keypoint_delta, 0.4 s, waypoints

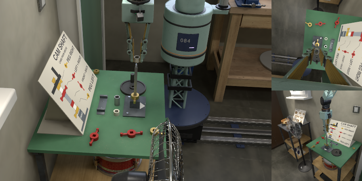R 26 706 1219, 1 100 0, -100 1 5, 24. Camera 979, 2 59 81, 100 -3 0

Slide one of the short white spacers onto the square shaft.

R500507500472500503521500500
